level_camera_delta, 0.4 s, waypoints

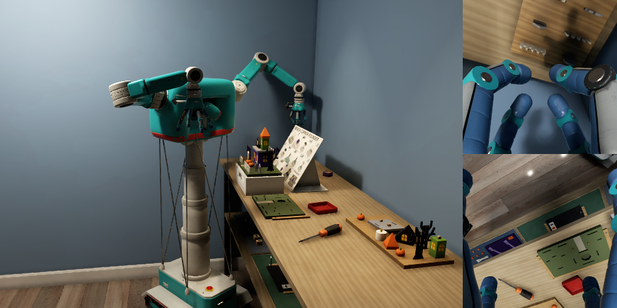R -150 294 1705, 1 100 0, 89 -1 45, 126, tips 0 -73 123, 72 0 123, 0 72 123, -72 0 123. L 412 409 2541, -1 100 0, -96 -1 29, 26, tips 0 20 123, 19 0 123, 0 -19 123, -19 0 123. Base. Camera 658, 0 23 97, 100 0 0

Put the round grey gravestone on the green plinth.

R500500500 L502602603501523500501t500501499i501500500m500499500r499500500
